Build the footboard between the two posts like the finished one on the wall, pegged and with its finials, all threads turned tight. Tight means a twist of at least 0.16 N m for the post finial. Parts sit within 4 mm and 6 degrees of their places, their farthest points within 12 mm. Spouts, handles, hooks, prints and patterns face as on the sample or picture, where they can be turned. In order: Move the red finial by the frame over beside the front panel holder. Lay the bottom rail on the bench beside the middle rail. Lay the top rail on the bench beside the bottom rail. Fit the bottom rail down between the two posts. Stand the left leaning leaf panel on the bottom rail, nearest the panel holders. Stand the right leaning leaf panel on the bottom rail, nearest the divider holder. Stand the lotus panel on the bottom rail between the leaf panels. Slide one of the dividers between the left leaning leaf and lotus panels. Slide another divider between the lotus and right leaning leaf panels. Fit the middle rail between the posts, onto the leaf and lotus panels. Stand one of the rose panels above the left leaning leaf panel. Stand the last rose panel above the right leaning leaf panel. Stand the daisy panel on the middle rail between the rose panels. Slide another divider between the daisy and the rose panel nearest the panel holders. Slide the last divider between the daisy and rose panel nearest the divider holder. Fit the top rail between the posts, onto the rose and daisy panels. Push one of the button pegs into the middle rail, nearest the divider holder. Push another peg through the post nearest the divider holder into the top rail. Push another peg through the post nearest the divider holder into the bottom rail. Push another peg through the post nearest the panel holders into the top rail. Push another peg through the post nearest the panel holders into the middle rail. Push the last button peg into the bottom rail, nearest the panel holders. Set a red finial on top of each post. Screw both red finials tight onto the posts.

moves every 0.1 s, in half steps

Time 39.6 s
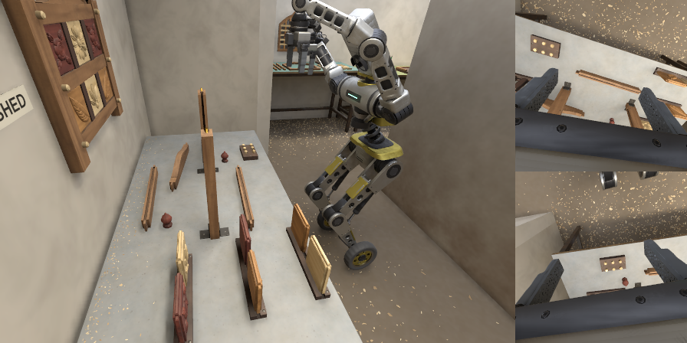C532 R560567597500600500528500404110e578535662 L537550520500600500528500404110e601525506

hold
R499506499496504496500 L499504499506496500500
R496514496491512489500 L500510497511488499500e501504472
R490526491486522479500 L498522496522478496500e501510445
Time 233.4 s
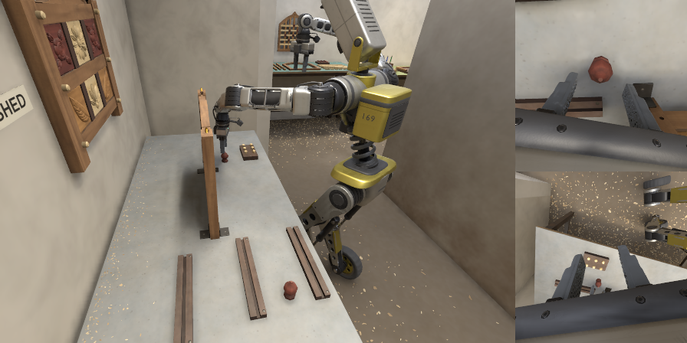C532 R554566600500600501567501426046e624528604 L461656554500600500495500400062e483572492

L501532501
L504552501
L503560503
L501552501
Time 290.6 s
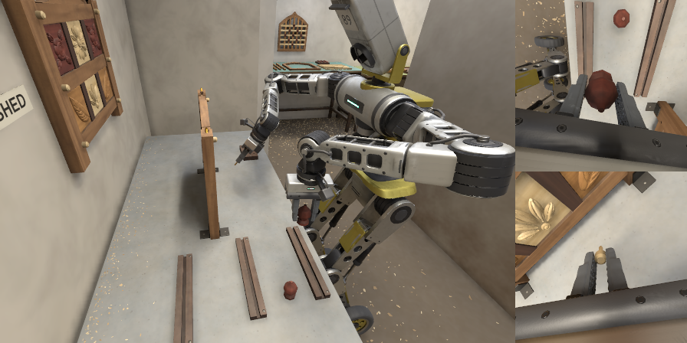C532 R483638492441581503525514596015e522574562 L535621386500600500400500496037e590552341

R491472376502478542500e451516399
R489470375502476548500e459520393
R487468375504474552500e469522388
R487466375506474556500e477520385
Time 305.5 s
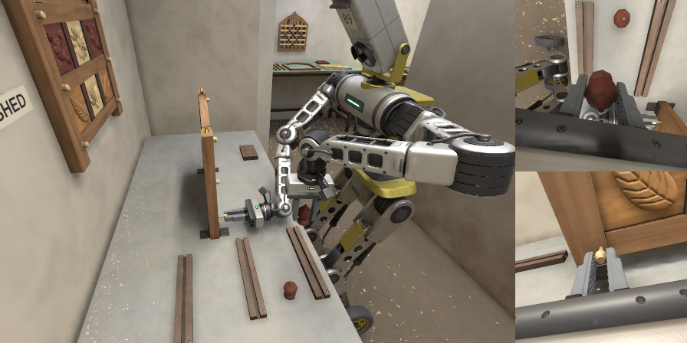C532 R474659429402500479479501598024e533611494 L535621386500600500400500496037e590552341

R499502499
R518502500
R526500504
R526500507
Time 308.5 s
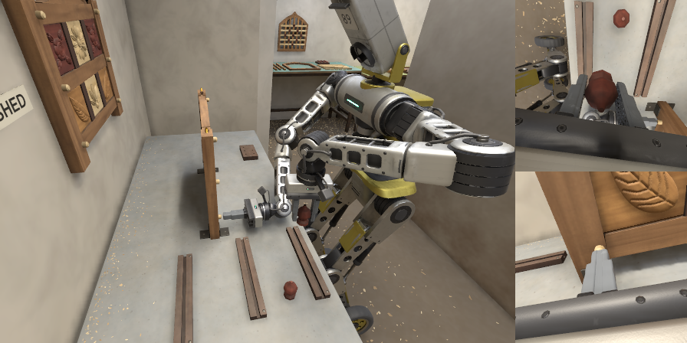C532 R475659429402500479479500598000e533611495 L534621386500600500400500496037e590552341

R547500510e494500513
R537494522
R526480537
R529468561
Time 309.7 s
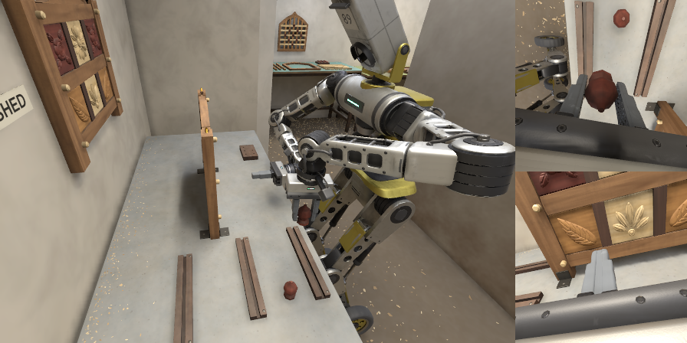C532 R499639467402501479479500598000e528610540 L535621386500600500400500496037e590552341

hold
hold
hold
hold
B501500501
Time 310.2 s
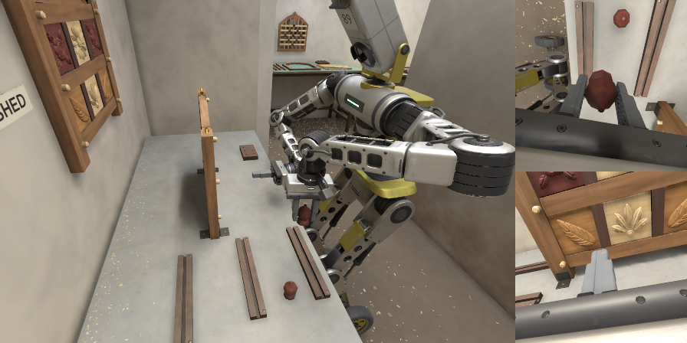C532 R499639468402500479479500598000e529610541 L535621386500600500400500496037e590552341

B509500511
B524501528
R497502497 B537501542
L497502497 B540501546
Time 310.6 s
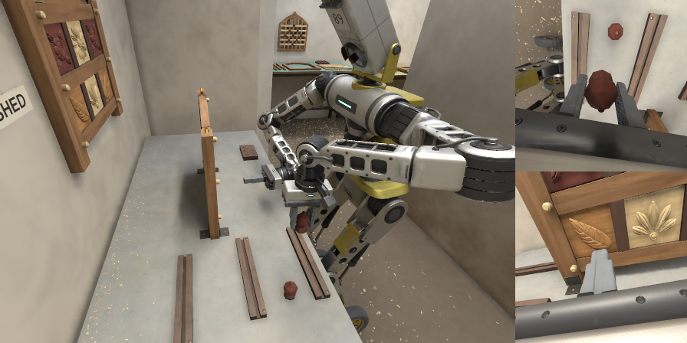C532 R488639455405500470470500595000e515610533 L532621377500600500401500488037e591552338

B533501537
L503498500 B517501520
hold
L503498503
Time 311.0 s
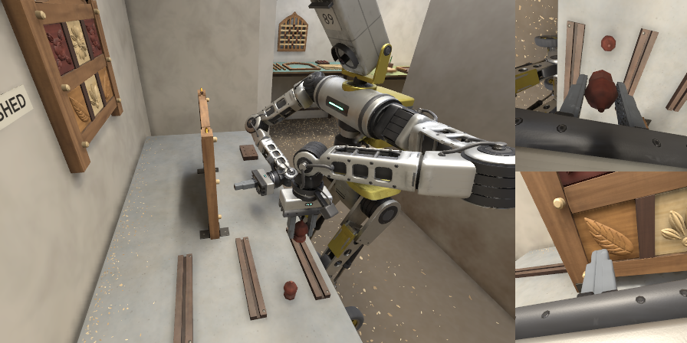C532 R483639447406500465465500594000e502610524 L531621371500600500402500482037e592552335

hold
hold
hold
hold
R508502483506494497540 L488488505500492500500
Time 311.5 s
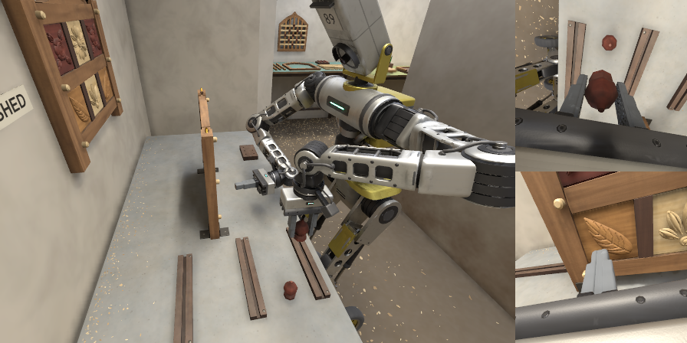C532 R483639447406500465465500594000e503610524 L531621371500600500402500482037e592552335

R517504464511488491540 L474474511500480500500
R529506438519478485540 L454454521497466500500
R538508416526470480525 L441440530499456501500
R547508400527462479500e480480450 L431430537500448500500
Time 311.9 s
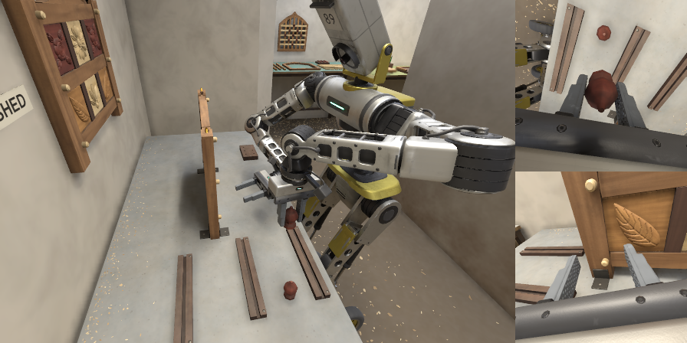C532 R489640435413515453451492587062e501609519 L522612376500600499408499460037e582547338

R554510392527456482500e479474443 L427424545500442500500
R560510389526454483500e480470439 L426422549500438500500
R561510391525454482500 L426422552503438500500
R561512391523454483500 L429424555504440498500e434450559
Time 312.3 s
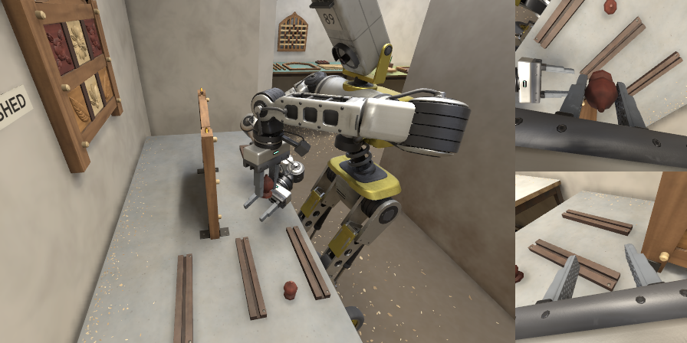C532 R501642411436536433425486564062e497603506 L506596386501600499434500425037e566536347

R561514394522454485500 L429424557503440497500
R561514396522456482500 L431424559503440497500
R563516398523458480500 L432426560504438496500
R564522399522458479500 L431430562503438497500
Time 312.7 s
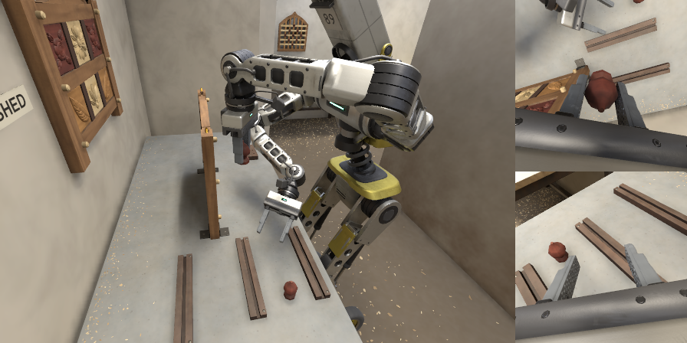C532 R515646389465555424407488534062e497596489 L491579398504600503474504404037e552528362

R562526402519460479500 L428434565503438497500e442474594
R552530412513466482500 L427442566500438497500e443482605
R540534426511472485500 L428454565497438500500e446496608
R523534448505482491500 L437478561494446503500e453508600
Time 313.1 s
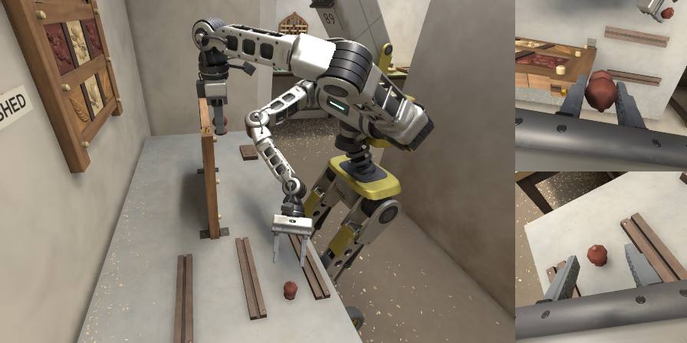C532 R526652370493566425400498508062e503589472 L476567413504600504520503402037e540524384

R508528470503492497500 L446498554493456505500e463516588
R502518489 L458508540495468506500
L470508527496476504500
L485504514497488503500
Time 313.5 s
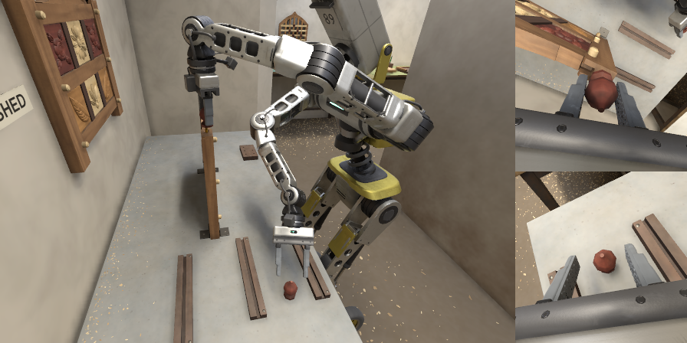C532 R528655365496567426400500504062e506589468 L467567422500600501545500411037e534528400

R499502501 L495502506
hold
hold
hold
hold
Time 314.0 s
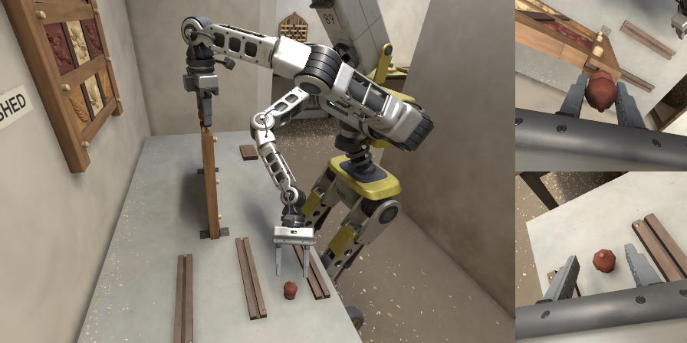C532 R528656366496567426400500505062e506589468 L466568423500600500546500411037e533528401

R500514494
R499530486
R500546479e533538487
R500554476e543552488
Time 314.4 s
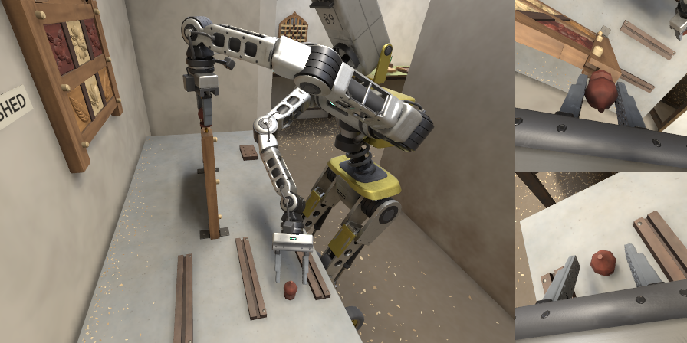C532 R528660364496567426400499505062e510593466 L466568423500600500546500411037e533528401

R500550479e543546491
R499536486e533528490
R498516493
R499504499
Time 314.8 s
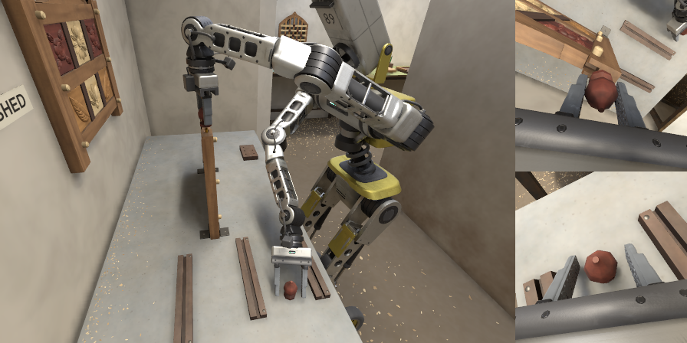C532 R527669360496567426400500505062e517600464 L466568423500600500546500411037e533528401

hold
R500500500500500500460
R500500500500500500460
R500500500500500500460
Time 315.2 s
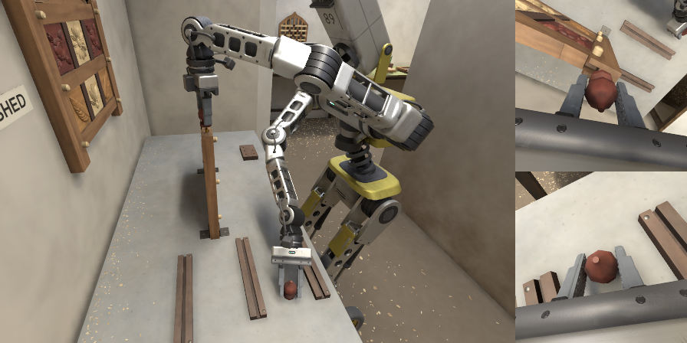C532 R527669360496567426400500505037e517600464 L466568423500600500546500411037e533528401

R500500500500500500490
R500500500500500500490
R500500500500500500490
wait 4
R500482500
R500462500
R500446500
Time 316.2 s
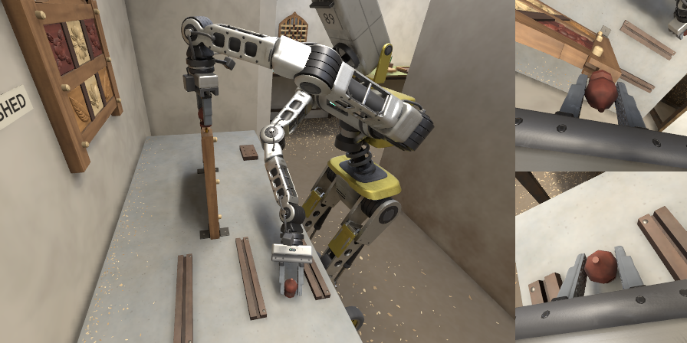C532 R527666360496567426400500505037e515598464 L466568423500600500546500411037e533528401

R500442503
R495454512
R488468522
R474470547
